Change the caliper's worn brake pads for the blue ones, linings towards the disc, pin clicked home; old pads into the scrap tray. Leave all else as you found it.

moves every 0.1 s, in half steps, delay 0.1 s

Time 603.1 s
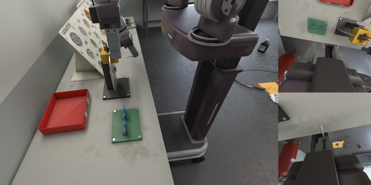C543 R492607437541591504492500600013e479487438 L479557349500600500490500599056e531454361

R490510505
R479522511
R473532517
R469538518500498502500
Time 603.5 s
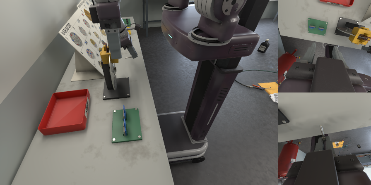C543 R488611438541591503492500600013e476491440 L479557349500600500490500599056e531454361

R471542516
R477542511
R486536505
R492526502
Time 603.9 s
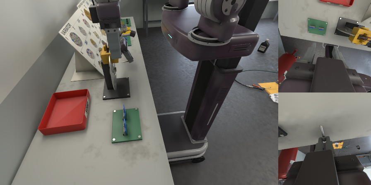C543 R483619441541591504492500600013e472498442 L479557349500600500490500599056e531454361

R498514502
hold
R502498500
hold
